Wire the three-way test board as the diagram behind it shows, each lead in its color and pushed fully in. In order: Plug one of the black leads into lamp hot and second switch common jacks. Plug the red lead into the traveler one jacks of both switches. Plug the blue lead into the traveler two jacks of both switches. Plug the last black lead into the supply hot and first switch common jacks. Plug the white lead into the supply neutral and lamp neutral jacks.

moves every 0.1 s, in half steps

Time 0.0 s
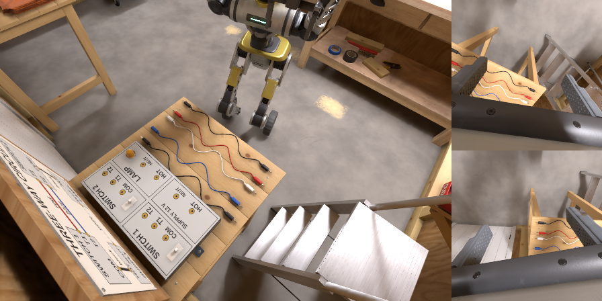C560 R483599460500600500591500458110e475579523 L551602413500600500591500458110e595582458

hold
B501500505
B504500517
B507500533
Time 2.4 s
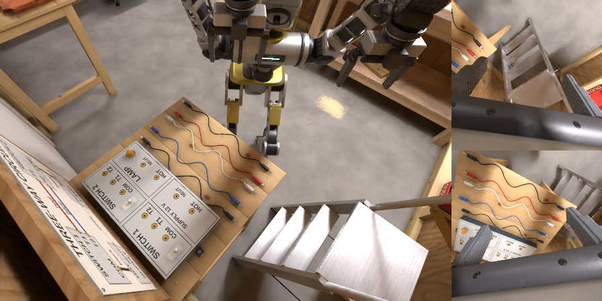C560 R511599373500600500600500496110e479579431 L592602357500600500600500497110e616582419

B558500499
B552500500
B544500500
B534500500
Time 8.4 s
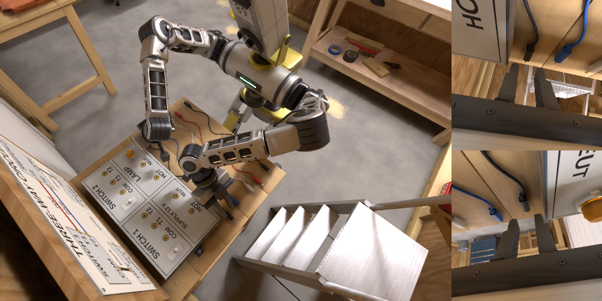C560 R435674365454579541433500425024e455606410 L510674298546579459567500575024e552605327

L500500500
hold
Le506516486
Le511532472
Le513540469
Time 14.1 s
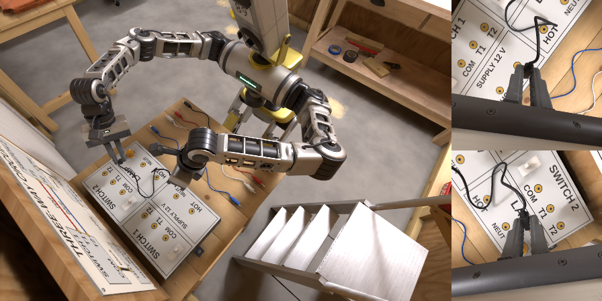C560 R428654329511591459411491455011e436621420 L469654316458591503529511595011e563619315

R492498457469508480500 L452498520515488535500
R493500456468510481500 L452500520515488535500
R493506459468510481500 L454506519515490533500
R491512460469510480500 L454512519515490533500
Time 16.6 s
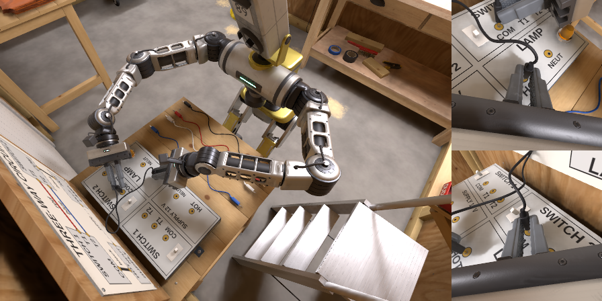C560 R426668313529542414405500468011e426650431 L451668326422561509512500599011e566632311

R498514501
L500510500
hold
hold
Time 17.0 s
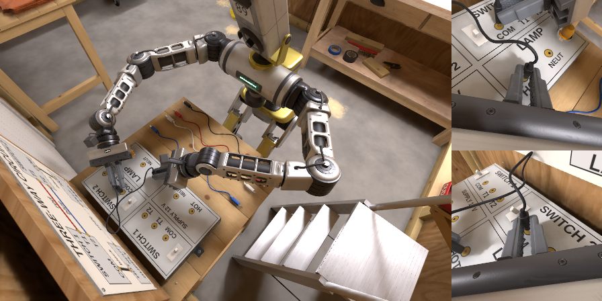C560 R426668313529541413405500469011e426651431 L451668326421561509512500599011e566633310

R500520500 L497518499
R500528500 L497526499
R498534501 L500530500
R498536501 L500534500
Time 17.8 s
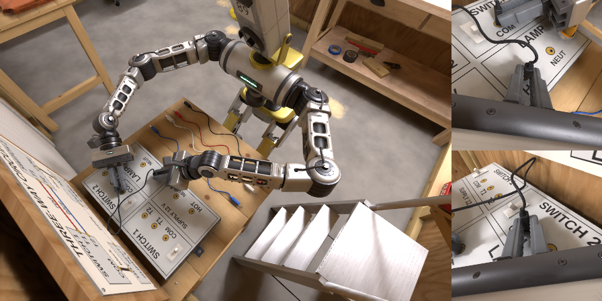C560 R426671313528538412405499469011e426654431 L451671326419558509512501599011e566635310

R498530501 L499532498
R498518501 L499518498
R498506501 L500506500
R498496501 L500496500
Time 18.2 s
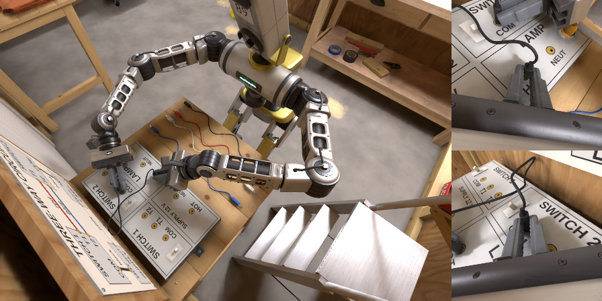C560 R426671313529541413405500468011e426653431 L451671326421560509512500599011e566635310

R498494501 L500494500
hold
hold
R499494503500500500513 L500494500500500500513
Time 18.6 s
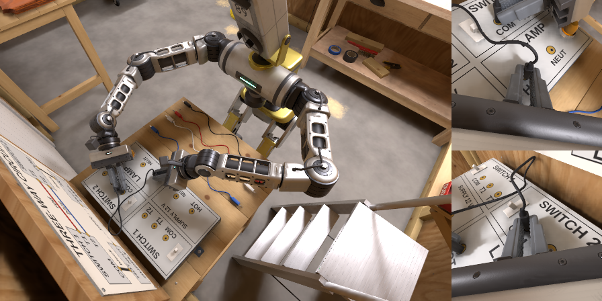C560 R426671313529543414405500468011e426652431 L451671326422562509512500599011e565634310

hold
hold
hold
R500498504 L504500500
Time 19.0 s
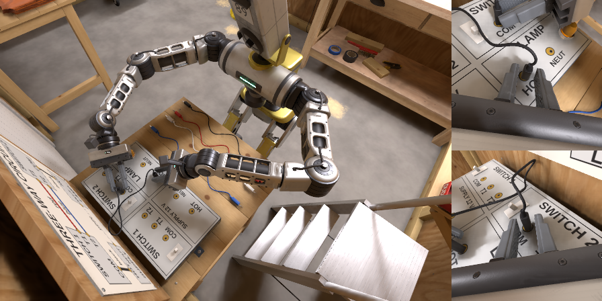C560 R426670313529543414405500468024e426651431 L451670326422562509512500599024e565634310

R496488513 L513490498
R495474530504500503500 L528476497498500496500
R497458547511498508500 L546460497495502491500
R503450559520494512500 L560452499492506484500
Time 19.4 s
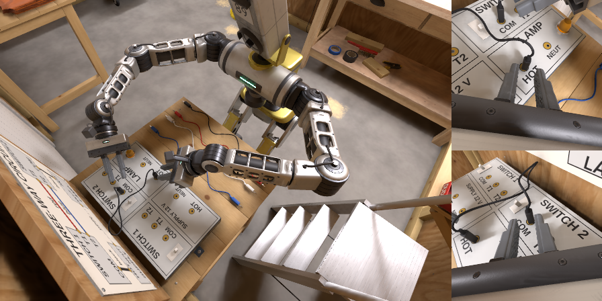C560 R425663321528548417405498467024e424647436 L459663325425565509513502599024e570631310

R512456563526492516500 L567456500488508477500
R518468562530492519500 L565466500487510471500e525458510
R522476561532494519500e505436522 L562474502486512469500
R523482558532494519500 L559480501486512469500
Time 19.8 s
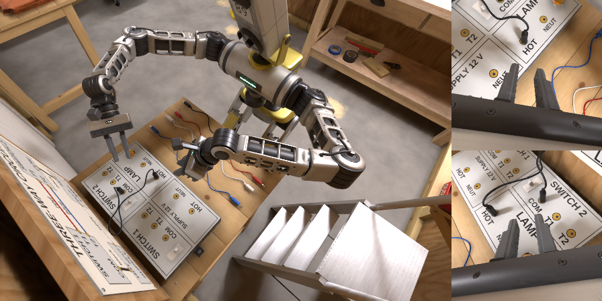C560 R429656334524569431408493462024e424634442 L472656326441580507522508597024e576623312

R526486556532492519500 L557484502486510469500
R526490556532492519500 L555486503486510469500
R525490554531492520500 L555488503486510469500
R527492554531492520500 L555492503486510471500
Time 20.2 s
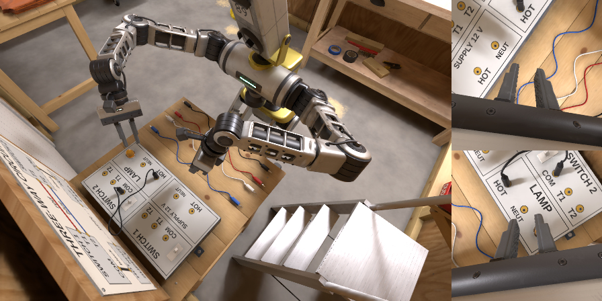C560 R435654346515585450412489455024e426624444 L485653326461592502531512594024e576617314

R528494555532492519500 L554494504486510471500
R528494555532492519500 L555494503486510469500
R527494554532492519500 L555494501486510469500
R527496554532492519500 L555496501486510469500
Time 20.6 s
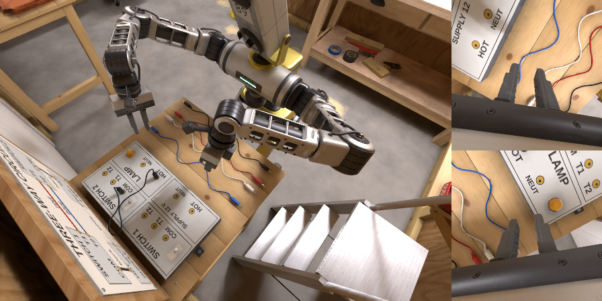C560 R440653357505595469415488448024e429617444 L495652327479598495540513591024e576612316

R528498555532492519500e519464493 L553498502486510469500
R528500555532494519500 L553500502486510469500
R527500554531492520500 L555502501486510471500
R527502554531492520500 L555504501486510471500e501482511
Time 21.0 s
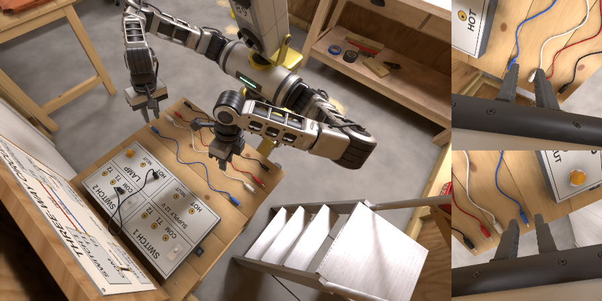C560 R447653370490599495421489440024e433610442 L508652327502599484550513585024e576609318

R527504554532492519500 L555504501486510469500e501476515
R528506555532494519500 L553506502486510469500e500472518
R527508554532494519500e528466488 L553510502487510471500e503470519
R527512554532492519500e538452490 L553516502487510471500e502470521
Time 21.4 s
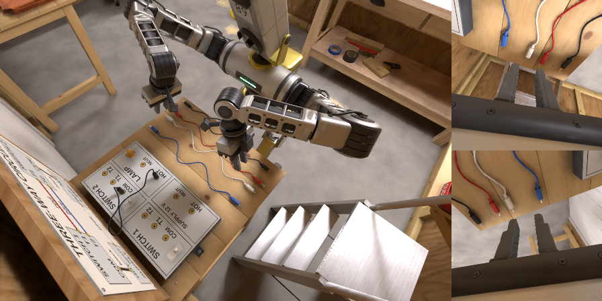C560 R452654382475595517426492434024e437604439 L520654328523594473559508580024e577603322

R529518553530492519500e546448490 L553522502486510469500e500470522
R529528553530494519500e548452485 L552530501485510470500e494472523
R527540554532494519500e542470472 L550544501486510471500e488484513
R524554546529494517500e525492460 L544558502489510474500e480500501
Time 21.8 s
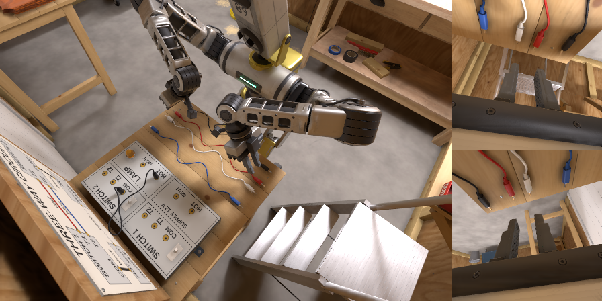C560 R458661393460584536430498428024e447595435 L531662328540583461567503575024e576598326

R520568535522494511500e511510456 L532568502493506481500
R512564523513496507500 L519562502495504489500
R507546510506498504500 L507544501
R501526502 L503524501
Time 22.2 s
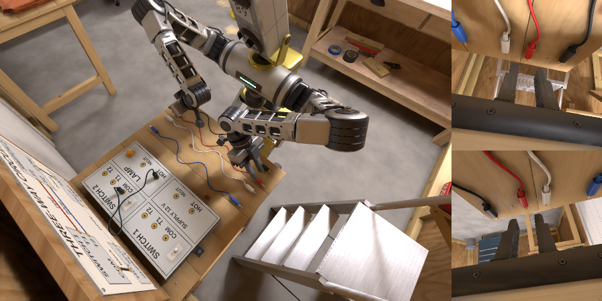C560 R461672397455579542432500427024e448597427 L535673328545579458569500573024e571601324

L500510500
R500502500
hold
hold
R498512501 L503510496
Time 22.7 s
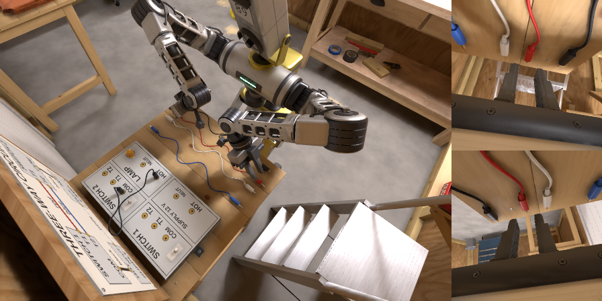C560 R461674397455579542432500427024e448598427 L535674328544579458569501573024e570602324

R496524504 L506522495
R496532504 L506530495
R497532504 L504532496
R498526501 L503526496
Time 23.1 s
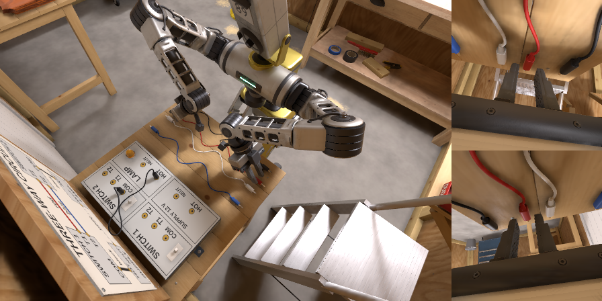C560 R460679398455579542432500427024e447600425 L536679327544579458568501573024e570604322

R500520500 L502518499
R500512500 L500512500
R500506500
hold
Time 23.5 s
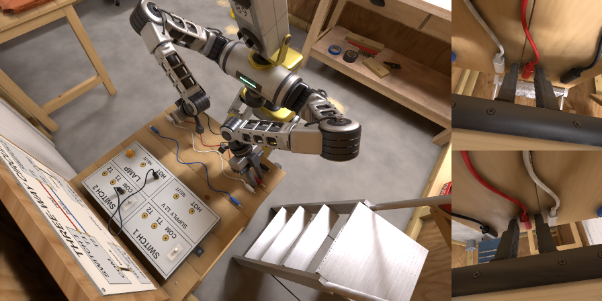C560 R460682398455579542432500427024e446602424 L536682327544579458568501573024e569606321

R500502500
R500502500500500500476 L500502500500500500476
hold
hold
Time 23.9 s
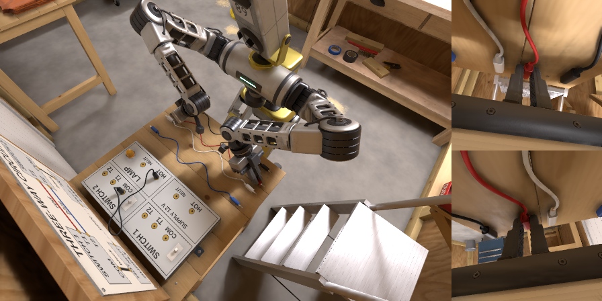C560 R460682398455579542432500427011e446602423 L536682327544579458568501573011e568606321

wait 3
R500490500 L497490499
R498476496497502499500 L495474498501498502500
R490454485491504496500 L482452491505496509500
R483440471486504489500e494478546 L469440482508494516500e536480509
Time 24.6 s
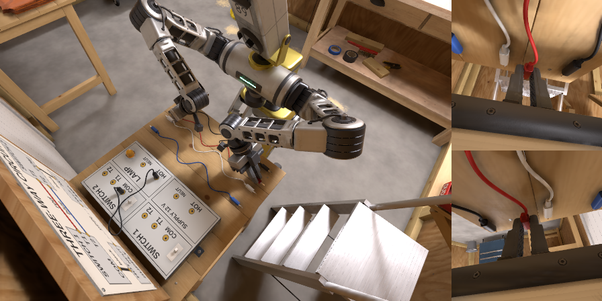C560 R459679397456580541431499427011e446600427 L535679327544580459568501574011e571604322

R476440456479506486500 L454442476510490524500
R469448448474508484500 L445448472511488530500
R467458445473508482500 L441458472514488531500
R468466442472506480500 L440466470514488531500
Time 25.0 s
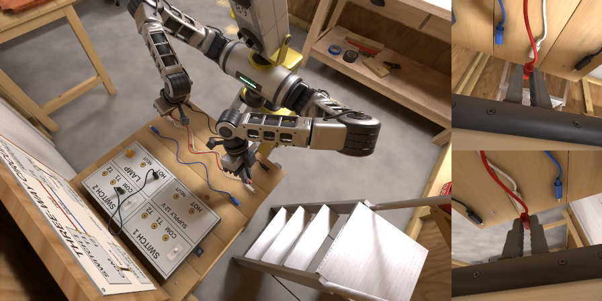C560 R454667388467590529427496431011e443599436 L525667321530590468561507579011e577603322

R468472442470506481500 L440474470511488530500
R467474443470508481500 L442476469512488532500
R467478443471508483500 L440478470512490532500
R468480442471508483500e488514506 L440480470512490532500e497508495
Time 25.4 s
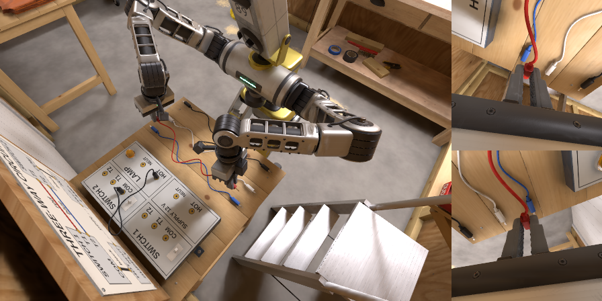C560 R447660375482598511423492437011e438603439 L512661315511597479551512585011e578606320

R467482440471508483500e489514505 L440484470512488532500
R468484442470508481500e486518503 L440484470514488531500
R468486442472508480500 L440486470514488531500
R467486443472508480500 L440486470512488532500
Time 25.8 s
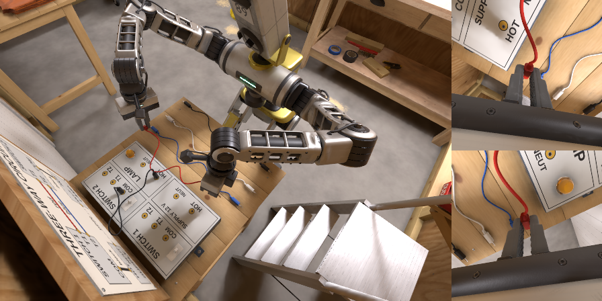C560 R440657363495599490418490443011e436606440 L499657308489599489541514590011e576608319

R468488442470508481500 L440490470512488532500
R467490440471508483500 L439490468514488531500
R467492440471508483500 L439492468514488531500
R467492440470508481500 L439492468512488532500
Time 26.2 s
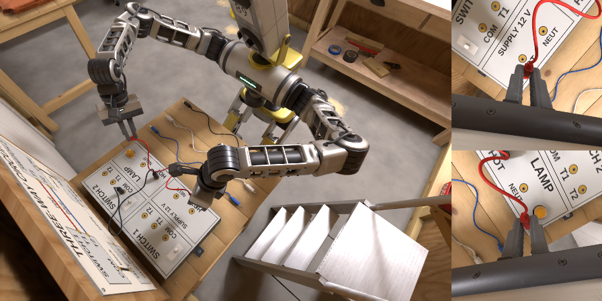C560 R432654349509594468413491451011e432612438 L484654301465593498528513595011e574613316

R467494443470508481500 L442494469512488532500
R465496444470508481500 L442496469512488532500
R467500443471508483500 L441500467512488532500
R467502443471508483500 L441504467514488531500
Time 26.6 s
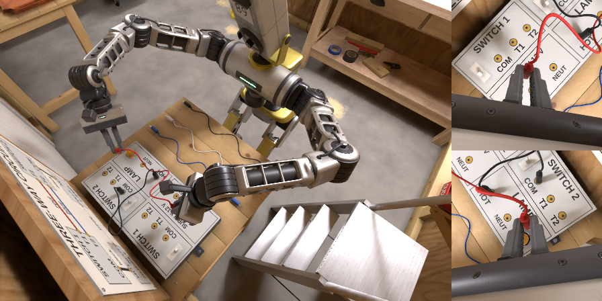C560 R425653336519583447410494458011e430620435 L471654294444583501516509598011e570619314

R467506443472508480500 L441508467514488531500e480530492
R465512444472508480500 L443514466512488532500
R468524447474508484500 L446524469511488530500
R473534455478506487500 L455534473511490526500
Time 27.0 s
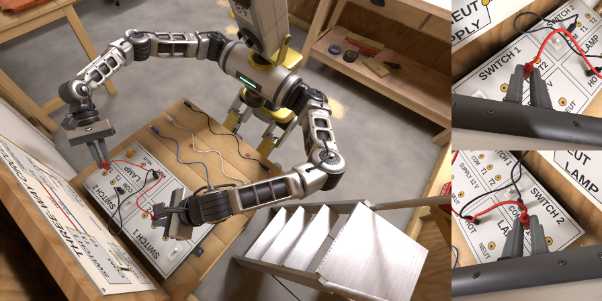C560 R417656324525568431407498464011e429630429 L459657287426568503506502600011e566627312

R484534472485504492500 L471534483505494515500
R492526488494502496500 L487526493502496508500
R499512498 L498512501
L502504499500500500500
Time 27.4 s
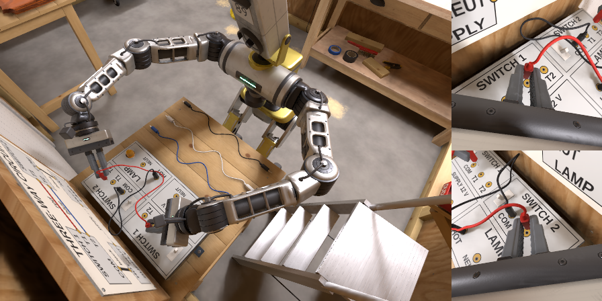C560 R415662321527562426406500466011e429635427 L455662285421561502503500600011e565632311

R501500502500500500500
R498500501
R500500500
hold
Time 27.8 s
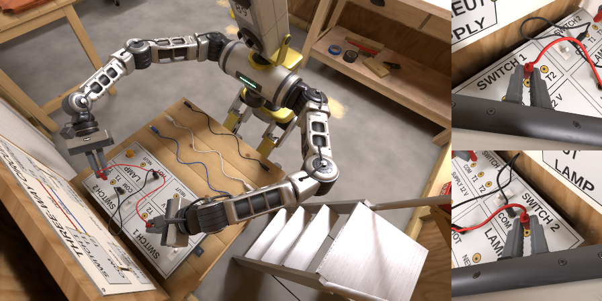C560 R415662321527562426406500466011e428635427 L455662284421562502503500600011e565632311

hold
hold
R507510501e498498510 L499504507
R513520503e496500513 L499510512
